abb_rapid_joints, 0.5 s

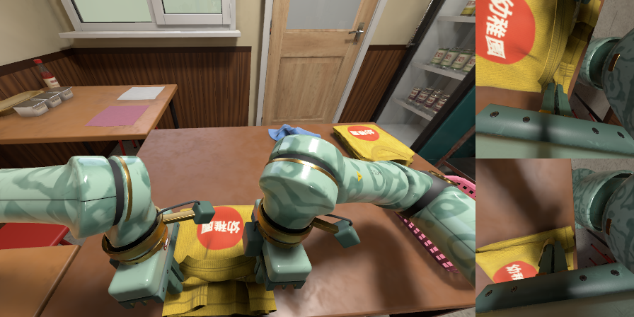R joints 91 26 -65 134 -135 130 -31, 366 -60 47, -14 15 -98, -99 -1 14, 2. L joints 106 36 -81 137 132 -107 46, 368 87 40, -14 -14 -98, -99 -1 14, 4. Torso joints 114. Base. Head -6 40. Camera 265 -8 391, 76 -8 -64, -10 -99 0
T_ROB_R: MoveAbsJ [90.8,26.0,-65.3,134.4,-134.6,130.2,-31.3], vmax, fine, tool0;
T_ROB_R: g_MoveTo 2.3;
T_ROB_L: MoveAbsJ [105.6,36.1,-80.6,136.6,131.6,-106.9,45.6], vmax, fine, tool0;
T_ROB_L: g_MoveTo 4.3;
Set_torso [114.4];
Set_base [0.0,0.0,0.0];
Set_head [-5.7,40.0];

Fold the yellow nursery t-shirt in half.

T_ROB_R: MoveAbsJ [90.2,25.4,-64.8,135.4,-133.4,131.0,-30.1], vmax, fine, tool0;
T_ROB_R: g_MoveTo 20.8;
T_ROB_L: MoveAbsJ [104.9,35.6,-79.8,137.8,132.7,-107.6,47.3], vmax, fine, tool0;
T_ROB_L: g_MoveTo 23.2;
Set_head [-5.8,40.0];
